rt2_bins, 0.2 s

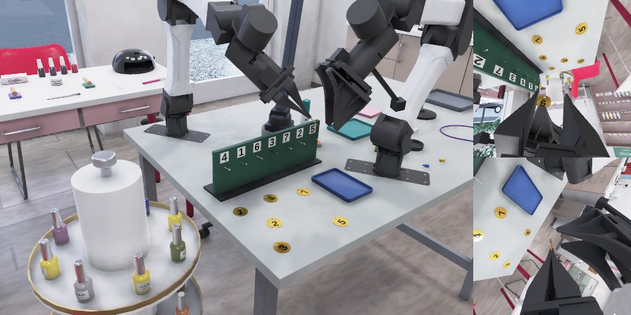R 253 123 193, 4 80 -60, -40 57 72, 0. L 243 180 181, 43 -51 -75, 87 45 19, 46. Camera 997 268 474, -83 -33 -46, -38 93 1

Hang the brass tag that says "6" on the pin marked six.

0 133 115 124 106 146 109 255 146 124 118 119 155 127 100
